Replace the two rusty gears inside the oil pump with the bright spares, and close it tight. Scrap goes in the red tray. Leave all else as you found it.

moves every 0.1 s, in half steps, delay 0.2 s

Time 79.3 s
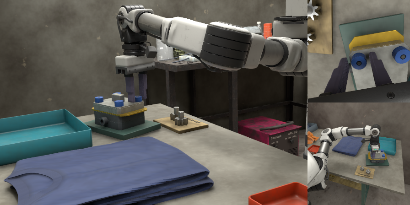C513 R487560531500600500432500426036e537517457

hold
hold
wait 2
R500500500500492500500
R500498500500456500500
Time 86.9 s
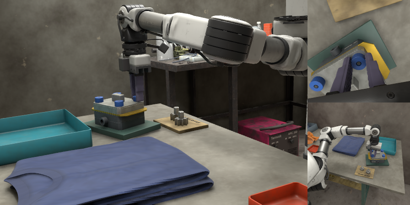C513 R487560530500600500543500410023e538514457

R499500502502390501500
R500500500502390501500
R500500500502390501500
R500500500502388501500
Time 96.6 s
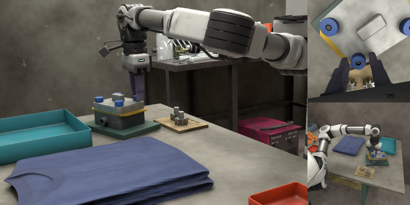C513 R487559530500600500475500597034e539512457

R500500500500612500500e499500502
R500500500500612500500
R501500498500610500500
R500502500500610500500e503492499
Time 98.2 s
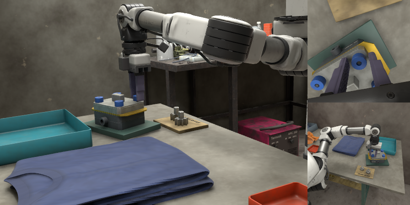C513 R487559530500600500541500409034e538514457

R500500500
hold
hold
hold
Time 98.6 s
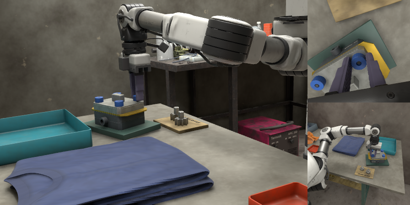C513 R487559530500600500541500409024e538514457

R500500500500492500500
R500500500500454500500
R499500502500414500500
R499500502501394498500
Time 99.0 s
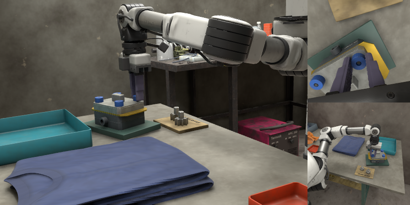C513 R487559530500600500547500412023e538514457

R500500500501390498500
R500498500500388500500
R500498500500388500500
R500498500501390498500
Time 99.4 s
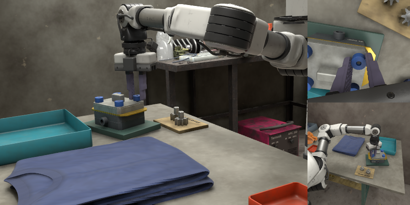C513 R487559530500600500595500470023e539509457

R500498500503390499500e507478504
R500498500502388501500e502494501
R500498500500388500500e502494501
R500498500501390498500e498504499
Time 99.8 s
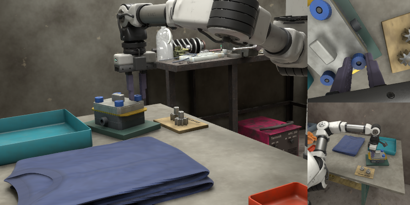C513 R487559530500600500587500550023e541502458

R500498500503390499500
R502496501502388501500e498506499
R502496501500388500500
R501496503501390498500e497506501
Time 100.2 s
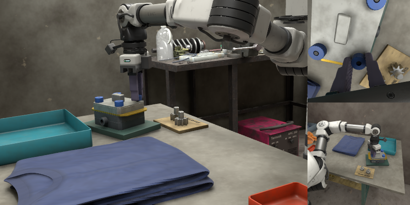C513 R487559530500600500522500597023e542502458

R502496501503390499500e498508499
R501496503503390499500
R501496503502388501500e500500500
R501496503502388501500e497504501
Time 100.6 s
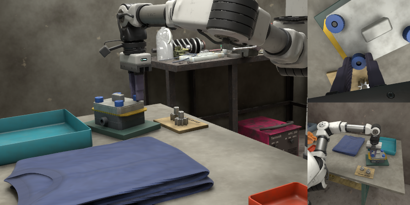C513 R487559530500600500444500583023e541503458

R501496503503390499500e502492501
R501494503503390499500e500498500
R501494503503396499500
R499498502502434501500e503492502
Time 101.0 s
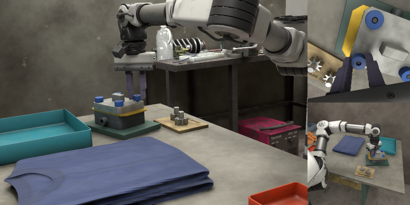C513 R487559530500600499401500515023e542501459

R500500500500476500500
hold
hold
R499492502
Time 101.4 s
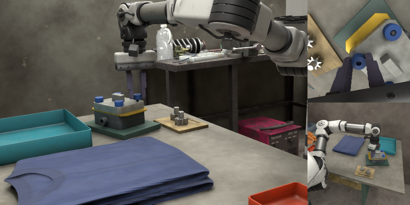C513 R487558530500600500403500475023e542500459

R499482502
R500474500
R501470503500506500500
R503466518500534500500
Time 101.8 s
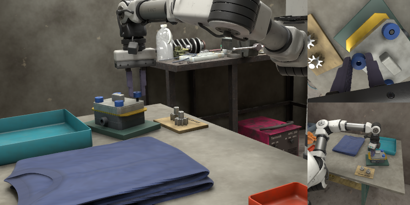C513 R487556530500600500403500476023e542500459

R502466534500566500500
R503476547500582500500
R502488556500584500500e460520529
R503494559499584502500e457522534
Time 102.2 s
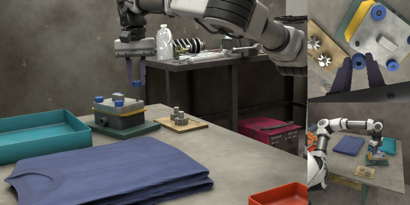C513 R487549535500600500400500508023e540498461

R505498560499584502500e459524535
R505500560500584500500
R505502560500584500500
R503504559500584500500
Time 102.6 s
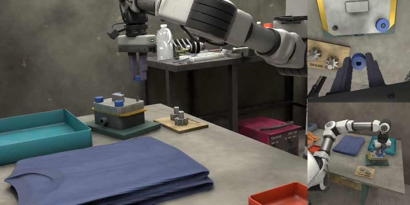C513 R488548548500600500424500565023e532503469

R503510559502584501500
R503522554502584501500
R503532547499584502500
R502544534499584502500e474542526
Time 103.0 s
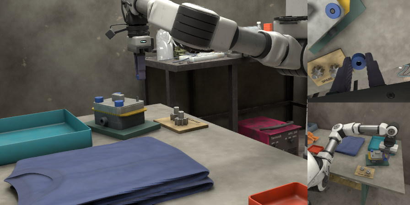C513 R489549561500600500478500597023e524507478

R501552524500584500500e480552513
R500558514500584500500
R500558507500584500500
R501558503500584500500
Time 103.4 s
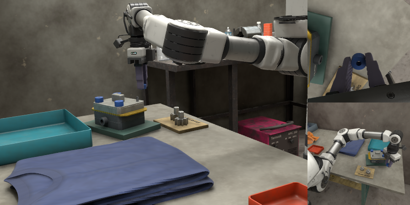C513 R489559568500600500539500592023e518516483

R500558500500584500500
R498558499501584503500
R498556499501576503500
R501548498500548500500
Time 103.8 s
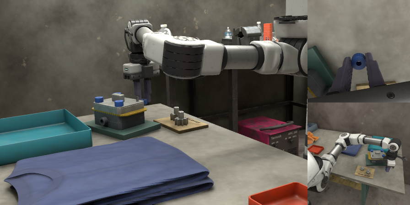C513 R489572568500600500586500551023e517525483

R500536500
R500520500
R500506500500500500500
hold
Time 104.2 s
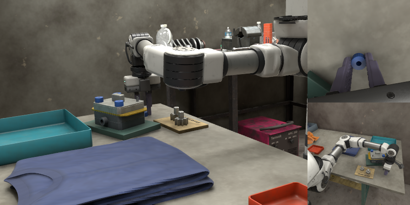C513 R489581568500600500597500524023e517531482

hold
R500506500500500500512
hold
hold
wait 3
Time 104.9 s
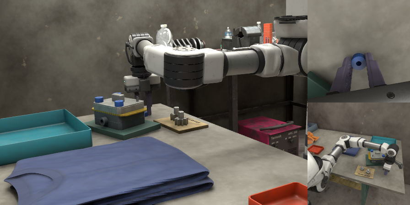C513 R489581568500600500597500524030e517531482

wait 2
R500486500
R500468500500504500500
R500444500499532502500
R500428500499564502500
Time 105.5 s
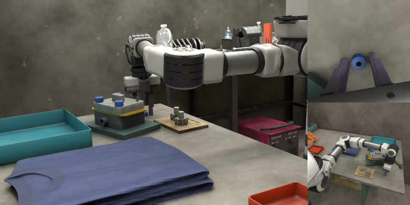C513 R489581568500600500597500524035e517531482

R499422497500580500500e504444505
R494422494500584500500e508436503
R485426483500584500500e513434499
R473438471499584502500e515450491
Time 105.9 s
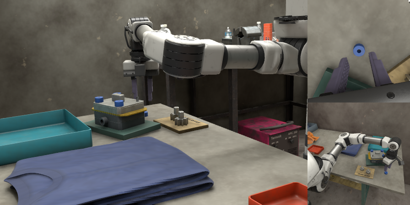C513 R489567568500600500599500485035e517522483

R461456457499584502500e519458486
R453474447500584500500e515484481
R448488444500584500500e510504480
R445500441499584502500e512496481
